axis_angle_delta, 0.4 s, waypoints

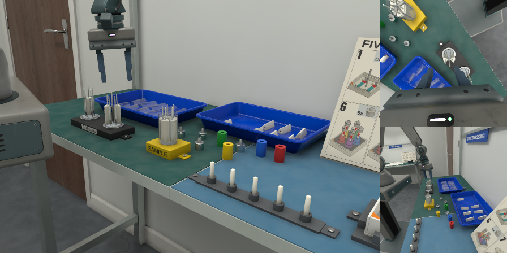R 388 135 154, 7 1 -100, -93 35 -6, 53. Base. Camera 71 -678 304, 53 79 -31, 83 -56 2

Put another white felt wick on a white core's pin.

position: 8.6 -3.8 1.1; rotation: -0.10 -0.33 0.94 41.7; gripper: 3.0
base: 0.0 0.0 0.0
